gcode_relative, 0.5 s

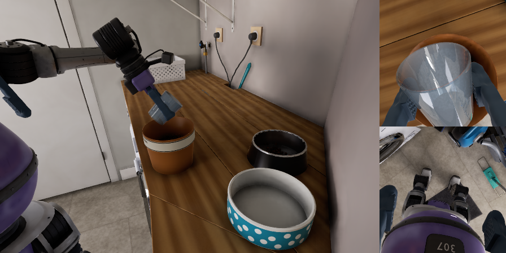R 371 63 276, 0 0 -100, 0 -100 0, 100. L 449 408 178, 33 32 -89, 71 -70 1, 56. Camera 791 -15 398, -48 75 -46, 86 51 -6

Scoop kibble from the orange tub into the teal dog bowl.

T2 G91 G1 X-10.7 Y-10.1 Z-13.6 A-17.0 B16.2 C-2.6 S50.0
